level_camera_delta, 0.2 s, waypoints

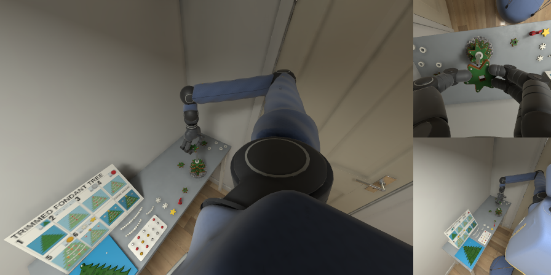R -82 655 598, -1 100 -1, -69 -1 -72, 35, tips 0 -32 159, 15 21 159, -15 30 162. Base. Head -55 43. Camera 899, 0 68 73, 100 0 0

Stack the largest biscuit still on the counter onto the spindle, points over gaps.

R506503498496500503485t500505499i500498499m500489495 B500500500
